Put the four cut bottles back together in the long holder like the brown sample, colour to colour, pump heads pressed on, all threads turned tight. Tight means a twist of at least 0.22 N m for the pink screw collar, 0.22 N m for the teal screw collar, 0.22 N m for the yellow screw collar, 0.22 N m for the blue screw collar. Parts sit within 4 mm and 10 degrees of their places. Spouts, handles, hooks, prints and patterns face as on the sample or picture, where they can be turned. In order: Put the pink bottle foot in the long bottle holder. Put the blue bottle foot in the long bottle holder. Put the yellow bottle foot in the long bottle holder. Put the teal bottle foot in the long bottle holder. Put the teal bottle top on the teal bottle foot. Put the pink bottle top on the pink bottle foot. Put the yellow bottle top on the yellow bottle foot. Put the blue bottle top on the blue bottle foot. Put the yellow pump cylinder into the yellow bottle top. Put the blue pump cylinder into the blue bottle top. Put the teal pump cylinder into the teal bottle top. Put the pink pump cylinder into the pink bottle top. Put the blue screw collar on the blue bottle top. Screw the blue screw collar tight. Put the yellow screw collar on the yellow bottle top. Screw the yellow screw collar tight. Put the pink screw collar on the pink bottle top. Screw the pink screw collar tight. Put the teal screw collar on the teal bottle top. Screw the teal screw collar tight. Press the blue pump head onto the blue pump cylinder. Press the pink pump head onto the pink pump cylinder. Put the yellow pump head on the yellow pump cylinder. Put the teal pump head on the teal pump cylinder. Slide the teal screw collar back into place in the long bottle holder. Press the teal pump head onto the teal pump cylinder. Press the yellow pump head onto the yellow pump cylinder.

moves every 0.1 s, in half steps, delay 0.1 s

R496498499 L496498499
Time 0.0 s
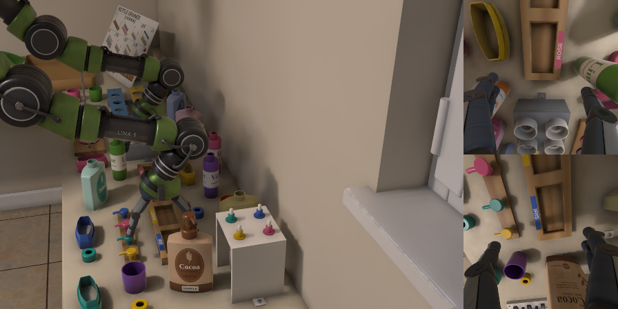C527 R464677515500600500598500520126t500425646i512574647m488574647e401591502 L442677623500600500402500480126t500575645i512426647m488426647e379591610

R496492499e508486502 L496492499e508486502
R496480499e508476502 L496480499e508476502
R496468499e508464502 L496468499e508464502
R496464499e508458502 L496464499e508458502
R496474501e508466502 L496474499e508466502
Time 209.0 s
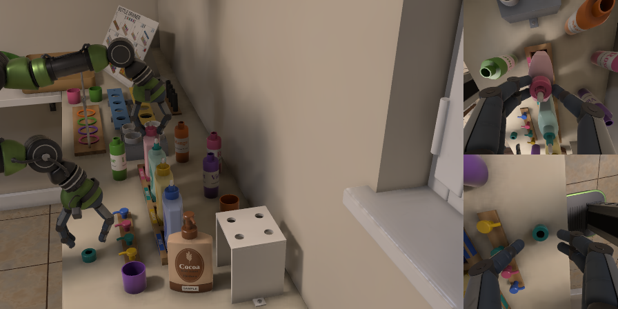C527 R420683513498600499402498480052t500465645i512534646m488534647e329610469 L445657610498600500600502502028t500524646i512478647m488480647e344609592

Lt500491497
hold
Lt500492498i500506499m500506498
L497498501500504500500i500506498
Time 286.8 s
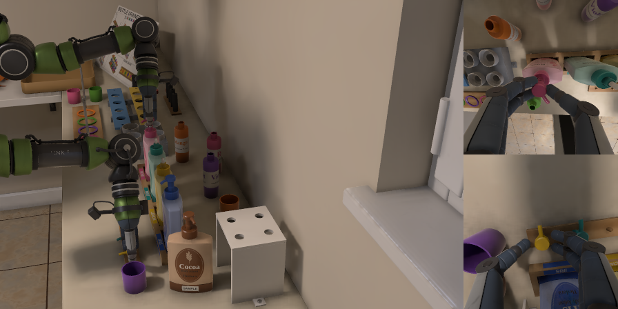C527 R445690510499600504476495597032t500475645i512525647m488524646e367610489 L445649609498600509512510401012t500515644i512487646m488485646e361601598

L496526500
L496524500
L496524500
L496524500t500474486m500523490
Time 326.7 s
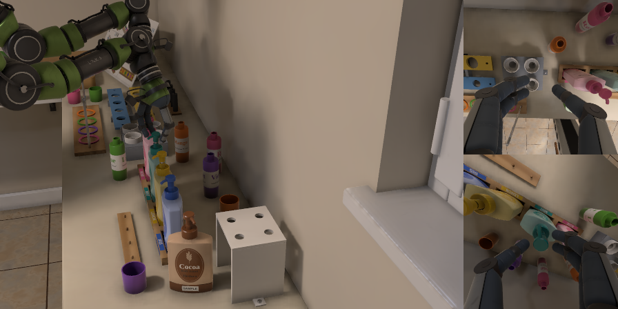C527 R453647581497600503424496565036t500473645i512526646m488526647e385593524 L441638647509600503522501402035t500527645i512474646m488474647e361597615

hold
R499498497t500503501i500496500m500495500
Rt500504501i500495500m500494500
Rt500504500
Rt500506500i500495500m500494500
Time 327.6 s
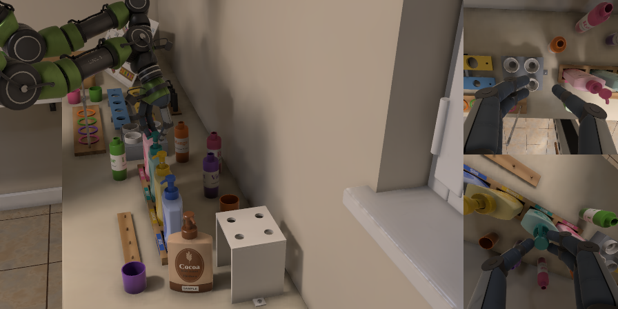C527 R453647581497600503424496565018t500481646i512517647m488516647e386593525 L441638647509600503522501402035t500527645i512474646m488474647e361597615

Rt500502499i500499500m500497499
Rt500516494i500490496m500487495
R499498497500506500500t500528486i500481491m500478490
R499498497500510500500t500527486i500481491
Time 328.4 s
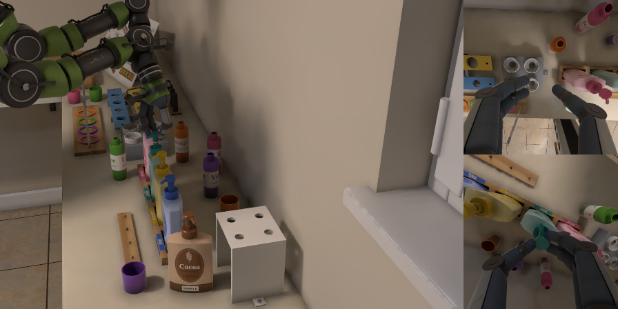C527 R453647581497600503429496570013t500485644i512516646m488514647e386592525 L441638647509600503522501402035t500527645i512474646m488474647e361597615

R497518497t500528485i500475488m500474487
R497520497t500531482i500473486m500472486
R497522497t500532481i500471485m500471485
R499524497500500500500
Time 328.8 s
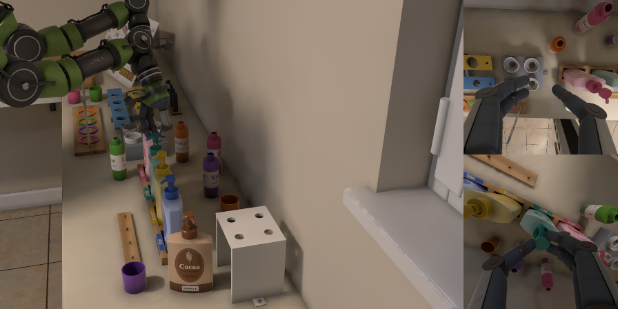C527 R453649581497600503429496570012t500486644i512516646m488514646e387591526 L441638646510600503522501402035t500527645i512474646m488474647e361597615

R497526497t500531482
R497526497
Rt500531481i500472486
L501498498
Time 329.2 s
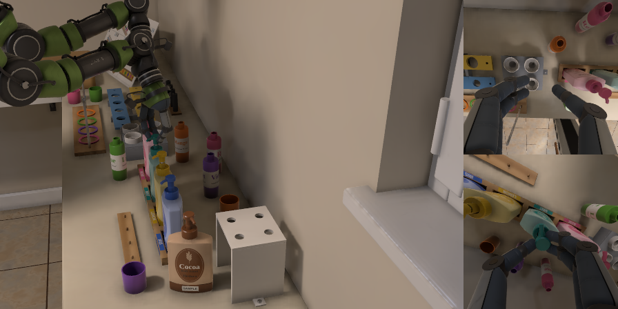C527 R453650581497600503429496570012t500486643i512516646m488514646e387591526 L441638646510600503522501402035t500527645i512474646m488474647e361597615

hold
R496522494
hold
hold
R496526494
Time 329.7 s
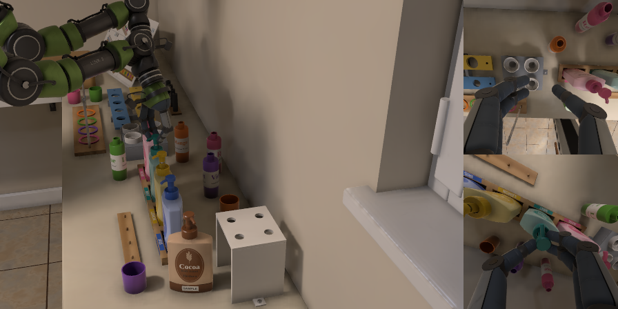C527 R454650581497600503429496570012t500487642i512517646m488514646e387591526 L441638646510600503522501402035t500527645i512474646m488474647e361597615

R496530494
R496532494
R494534493
hold
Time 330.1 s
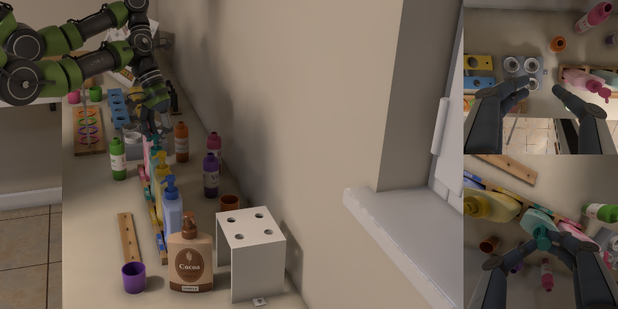C527 R454650582498600503429496570011t500488642i512518646m488514646e387591526 L441638646510599503522501402035t500527645i512474646m488474647e361597615

hold
Rt500521488i500474487m500483492
Rt500516492i500476489m500491497
Rt500519490i500474487m500488495
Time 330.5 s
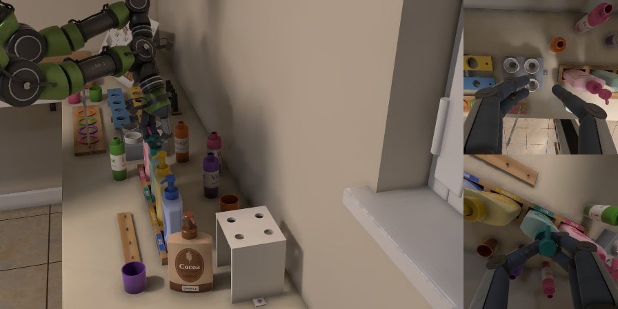C527 R454654581496600503429496570000t500496638i512513645m488502642e387591526 L441638647509600503522501402035t500527645i512474646m488474647e361597615

Rt500520489
Rt500520488i500473486m500487494
R498506499
Ri500475488m500488494
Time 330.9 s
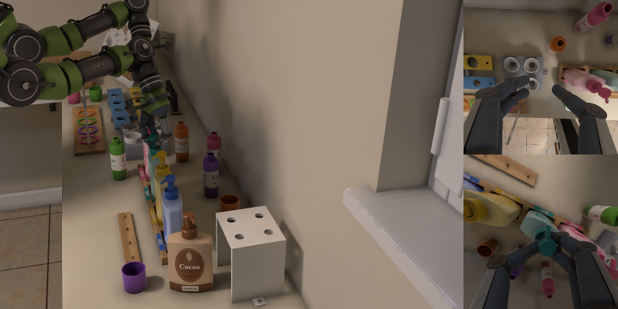C527 R453654581497600503429496570000t500496639i512513645m488502642e387591526 L441638646509600503522501402035t500527645i512474646m488474647e361597615

R499502497t500515493i500479491m500492497
R501498496t500511496i500482493m500496499
R501498496501496498500t500508497i500484494m500498500
R501498498501490498500t500507497i500485494m500499500
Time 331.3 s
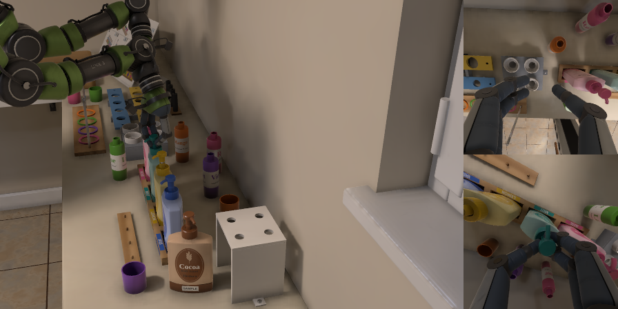C527 R454654581497600503429496570000t500495640i512514646m488503643e387591526 L441638646509600503522501402035t500527645i512474646m488474647e361597615

R499498497503484499500t500504499i500488495m500502501
R499500497502482501500t500502500i500489496m500503502
R499500497502484501500t500503499
hold
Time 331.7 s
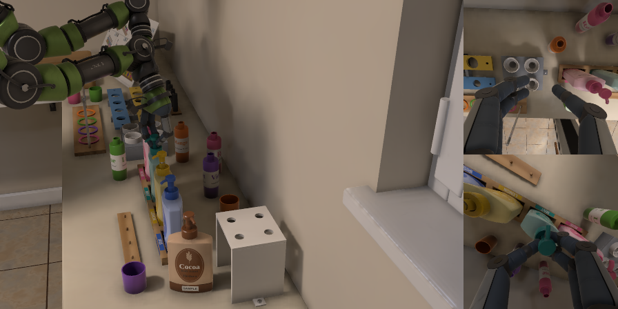C527 R454653581496600503423496564000t500494641i512514646m488504644e386592525 L441638647509600503522501402035t500527645i512474646m488474647e361597615

Rt500506498i500487495m500502501
hold
hold
Rt500504498i500489496m500497498
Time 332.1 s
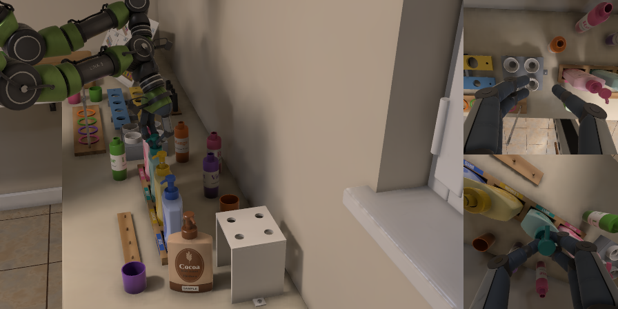C527 R454653581496600503422495562000t500494641i512514646m488504644e386593524 L441638647509600503522501402035t500527645i512474646m488474647e361597615

Rt500497501i500496499m500504500
R497500497t500485503i500506500m500516502
Rt500480504i500512501m500522503
Rt500483503i500512501m500523504
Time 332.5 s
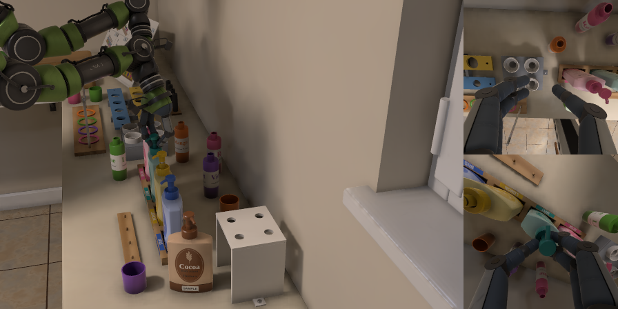C527 R454653581496600503422495562017t500482644i512521646m488511644e386593524 L441638647509600503522501402035t500527645i512474646m488474647e361597615

Ri500508501m500522504
Ri500504500m500519502
Rm500515501
Ri500499500m500501500
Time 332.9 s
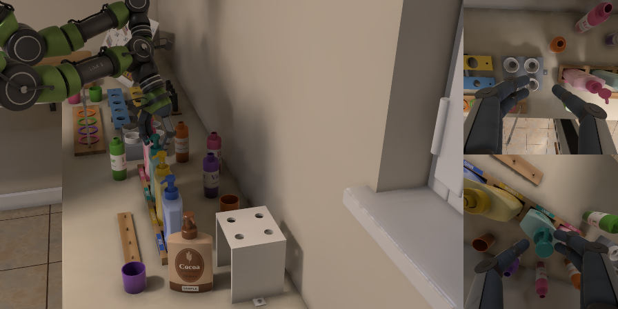C527 R454654581496600503422495562041t500473645i512529646m488533647e386593524 L441638647509600503522501402035t500527645i512474646m488474647e361597615

R499496497i500498500m500494500
Ri500497500m500493500
R499496497i500498500m500495500
hold
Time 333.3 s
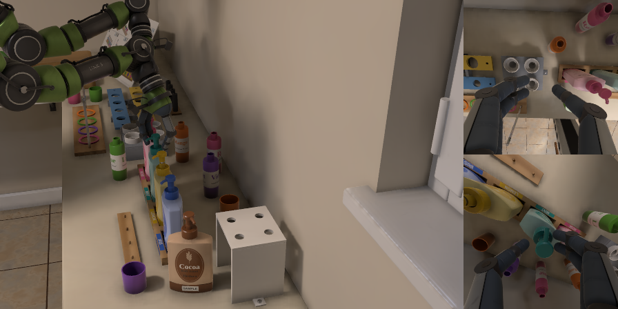C527 R454653581496600503422495562037t500473645i512526646m488527647e386593524 L441638647509600503522501402035t500527645i512474646m488474647e361597615

hold
R499494497
R497482497
R497466497
R497448497
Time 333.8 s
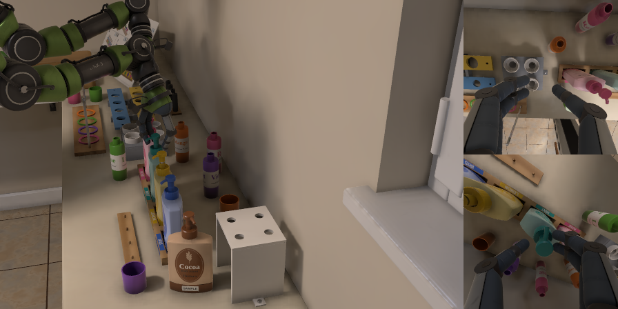C527 R454652581496600503422495562036t500473645i512526646m488526647e386593524 L441638647509600503522501402035t500527645i512474646m488474647e361597615

R500436487
R507440464500502500500
R516454435500504500500
R520474411500506500500
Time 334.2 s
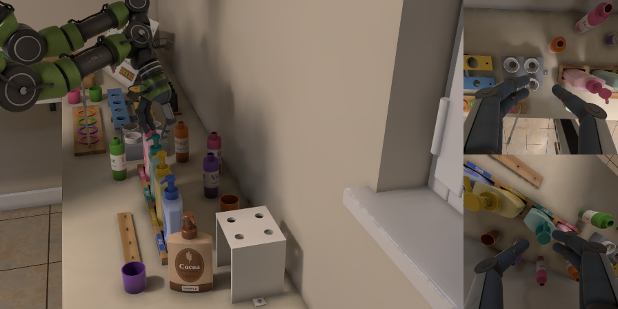C527 R454642578497600503422495562036t500473645i512526646m488526647e385594521 L441638647509600503522501402035t500527645i512474646m488474647e361597615

R523488398500506500500
R525496394500506500500
R522504401500506500500
R516518423
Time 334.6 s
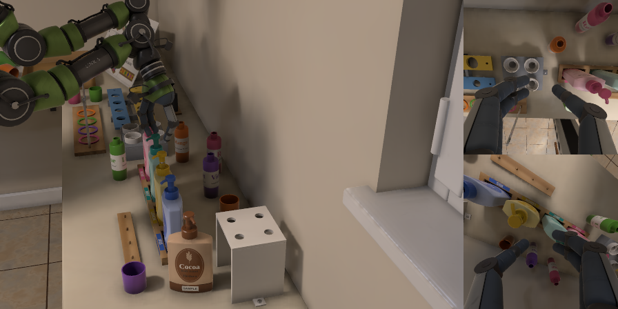C527 R459640562497600503424495565036t500473645i512526646m488526647e384599512 L441638646509600503522501402035t500527645i512474646m488474647e361597615

R511532448
R506536472
R500532487
R500520496
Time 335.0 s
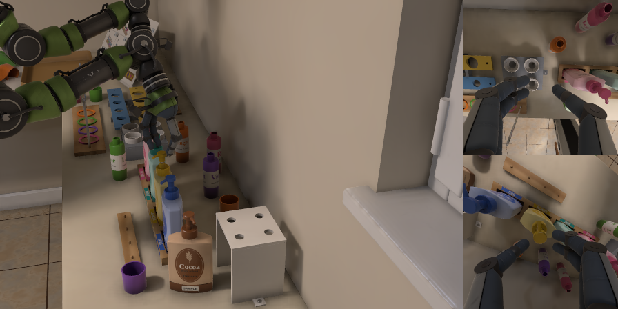C527 R461645553496600503425495566036t500473645i512526646m488526647e383601508 L441638646509600503522501402035t500527645i512474646m488474647e361597615

hold
hold
hold
hold
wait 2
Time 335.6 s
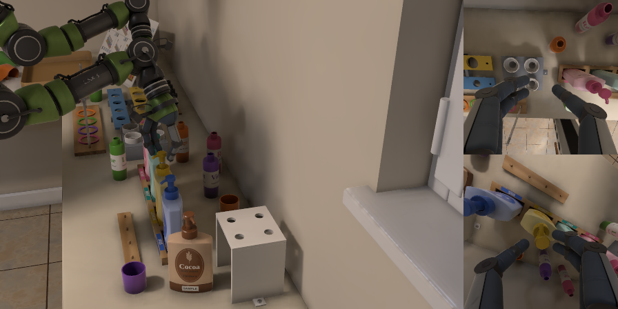C527 R461647553497600503425495566036t500473645i512526646m488526647e383601508 L441638647509600503522501402035t500527645i512474646m488474647e361597615

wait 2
Rt500505500i500495500m500495500
hold
Rt500505500i500495500m500495500
Rt500505500i500495500m500495500
Rt500505500i500495500m500495500
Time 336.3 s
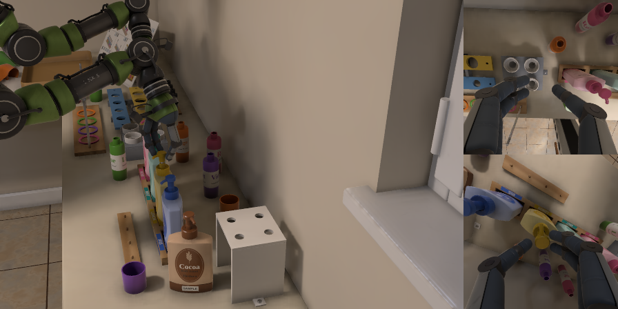C527 R461647553497600503425495566024t500479645i512520646m488520647e383601508 L441638647509600503522501402035t500527645i512474646m488474647e361597615

Rt500505500i500495500m500494500
Rt500505500i500495500m500494500
Rt500499500i500499500m500494500
Rt500510496i500493497m500492497
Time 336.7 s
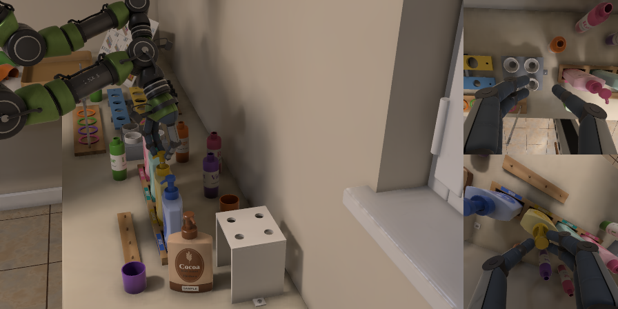C527 R461647553497600503425495566017t500482646i512517647m488516647e383601508 L441638647509600503522501402035t500527645i512474646m488474647e361597615

Rt500524488i500482492m500482492
Rt500528485i500479491m500480490
Ri500479491m500480490
Rt500525487
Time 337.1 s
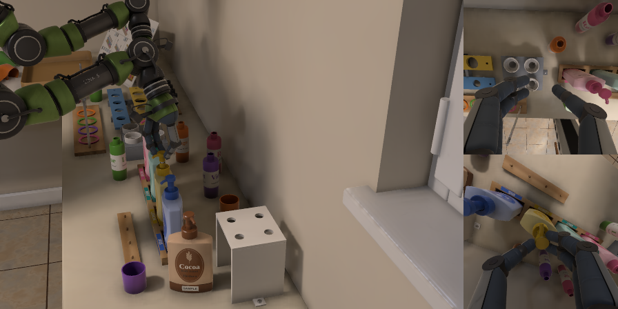C527 R461647553497600503425495566013t500485644i512516646m488514646e383601508 L441638647509600503522501402035t500527645i512474646m488474647e361597615

hold
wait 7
R496500499
R496504499
R499510497
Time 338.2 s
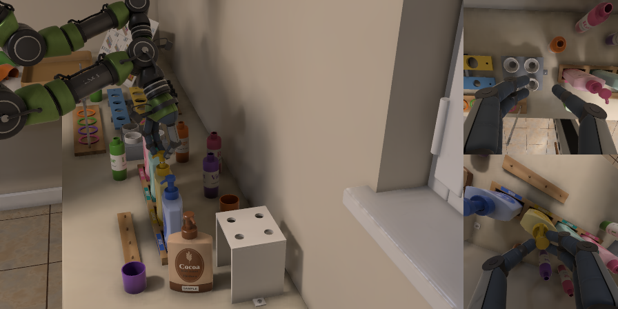C527 R461647553497600503425495566013t500485644i512516646m488514646e383601508 L441638647509600503522501402035t500527645i512474646m488474647e361597615

R499514497
R500518496500504500500t500527486i500476489m500477489
R498522495500506500500t500530483i500473487m500474487
R498526495500508500500t500533480i500470485m500472485
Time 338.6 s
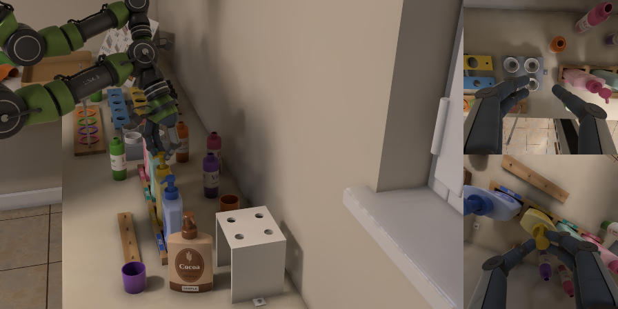C527 R461648553497600503426496567013t500485644i512516646m488514646e383601508 L441638647509600503522501402035t500527645i512474646m488474647e361597615

R496528494
R495528496499504502500m500472485
R495528496t500533480i500471486
hold
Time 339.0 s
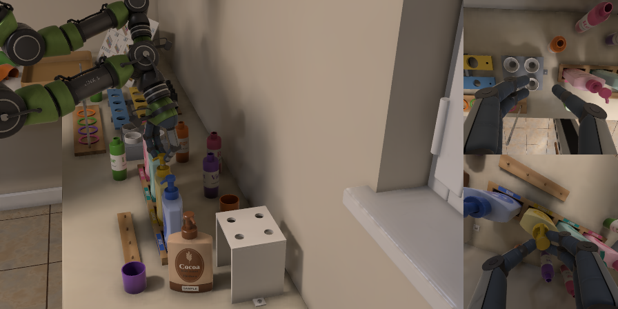C527 R461649554498600504428496569012t500487643i512517646m488514646e383601509 L441638646510600503522501402035t500527645i512474646m488474647e361597615

R496526494
hold
hold
R494518493
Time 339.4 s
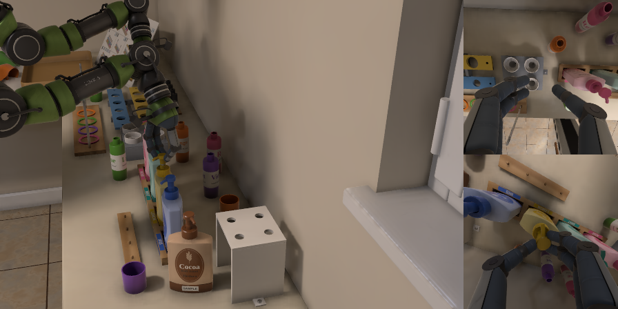C527 R461650554498600504428496569011t500487642i512517646m488514646e384601509 L441638646510600503522501402035t500527645i512474646m488474647e361597615

R494510493t500528484i500472487m500474487
R494504493t500526486i500474489m500476489
R495500496499496502500t500525487i500475489m500477489
R495496496500492500500t500524488i500476490m500478490
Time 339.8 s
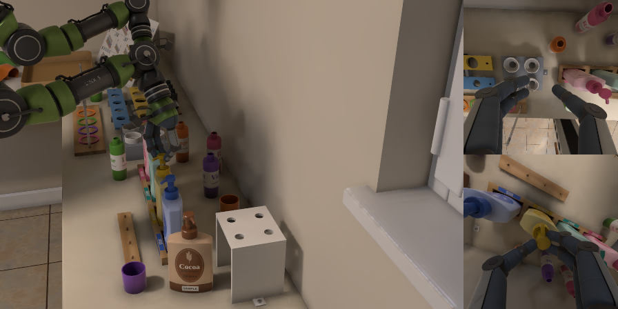C527 R461649553497600503428495569012t500487642i512517646m488514646e383601509 L441638647509600503522501402035t500527645i512474646m488474647e361597615

R495496496500490500500t500523488i500477490m500479490
Rt500523489i500478491m500479491
R495500496500496500500m500480491
hold
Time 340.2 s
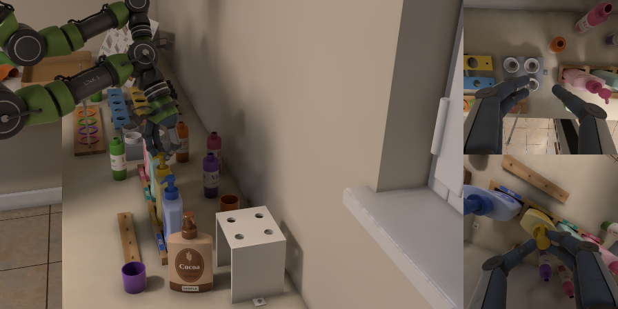C527 R461648553497600503425495566012t500486643i512517646m488514646e383601508 L441638647509600503522501402035t500527645i512474646m488474647e361597615

hold
Rt500522489i500479491
Rt500517492i500484494m500485494
Rt500506498i500494498m500495498
Rt500499500i500501500m500501500
Rt500498500i500502500m500502500
Rt500497500i500503500m500502500
Rt500496500i500503500m500503500
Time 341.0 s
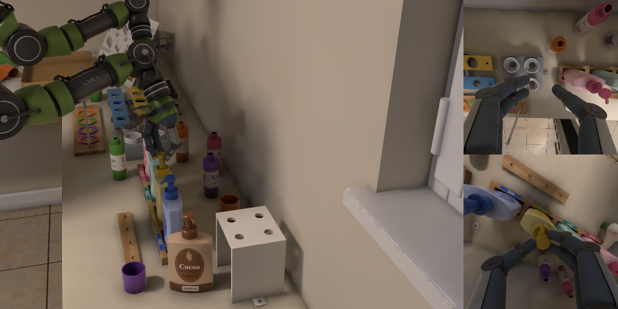C527 R461648553497600503424495565017t500484643i512519647m488517647e383601508 L441638647509600503522501402035t500527645i512474646m488474647e361597615

Rt500485502i500511500m500515500
Rt500487502i500510500m500513500
Ri500507500m500509500
hold
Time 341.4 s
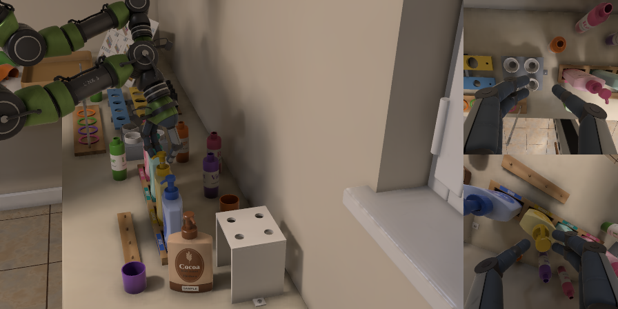C527 R461649553497600503424495565041t500471645i512529647m488529647e382602508 L441638647509600503522501402035t500527645i512474646m488474647e361597615

Rt500498500
hold
R499498497
R499488497
R499474497
R498454499500502500500
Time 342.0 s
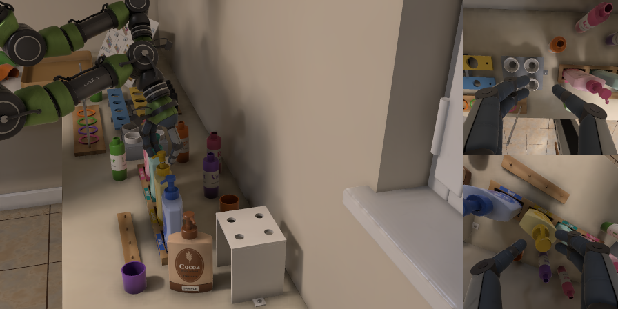C527 R461648553497600503424495565045t500468645i512530647m488530647e383602508 L441638647509600503522501402035t500527645i512474646m488474647e361597615

R500442504500506500500
R507440528500514500500
R513446552500520500500
R517456568500524500500
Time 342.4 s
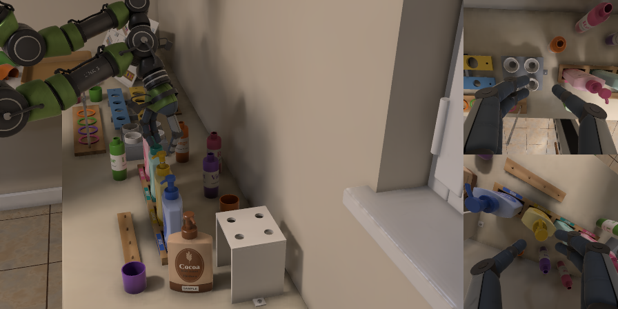C527 R461639556497600503428495569045t500468645i512530647m488530647e386598512 L441638646509600503522501402035t500527645i512474646m488474647e361597615

R518466571500524500500
R514474561500520500500
R510480547500514500500
R505488527500508500500
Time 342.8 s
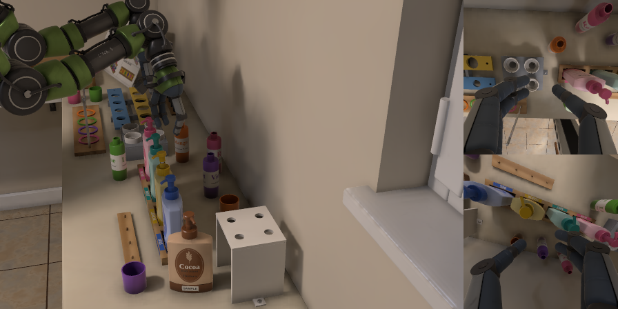C527 R464634567497600503437496577045t500468645i512530647m488530647e392592520 L441638647509600503522501402035t500527645i512474646m488474647e361597615

hold
hold
hold
hold
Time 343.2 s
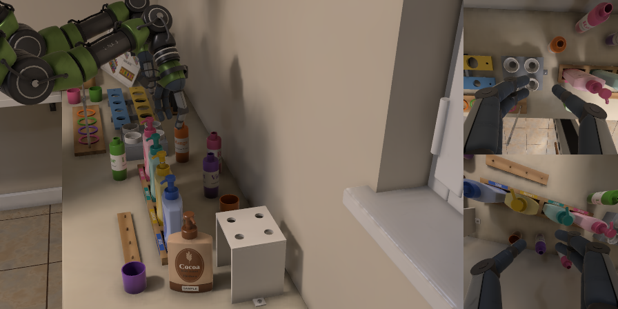C527 R465632570497600503439496579045t500468645i512530647m488530647e394589523 L441638646509600503522501402035t500527645i512474646m488474647e361597615

hold
hold
R502498477
R507498453
R513498424
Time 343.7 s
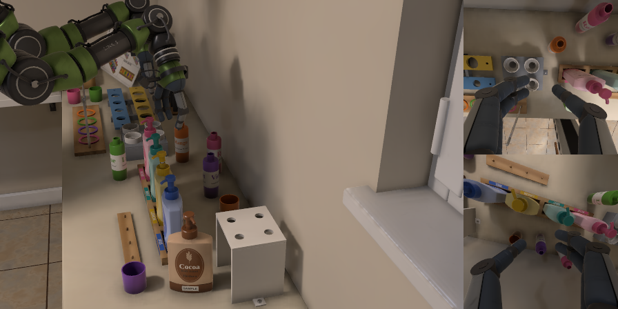C527 R466632568497600503439496579045t500468645i512530647m488530647e393590522 L441638647509600503522501402035t500527645i512474646m488474647e361597615

R518498406
R520498390
R523498382
R524498379
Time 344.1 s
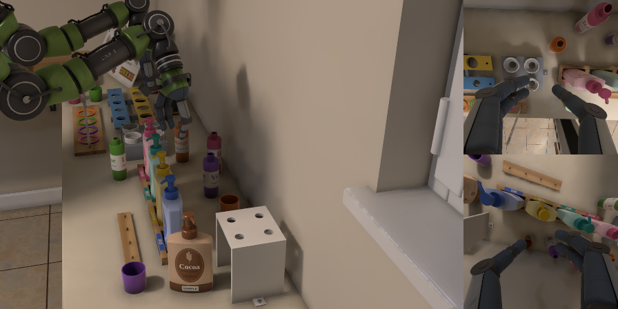C527 R469632551497600504439495579045t500468645i512530647m488530647e392595512 L441638646509600503522501402035t500527645i512474646m488474647e361597615

R524500379
R522500378
R522500378
R522498384
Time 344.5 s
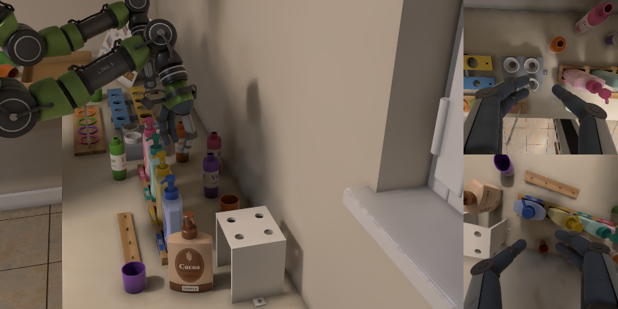C527 R474632530497600504439495579045t500468645i512530647m488530647e391599503 L441638646509600503522501402035t500527645i512474646m488474647e361597615

R520500394
R517498415
R512500434
R506498462
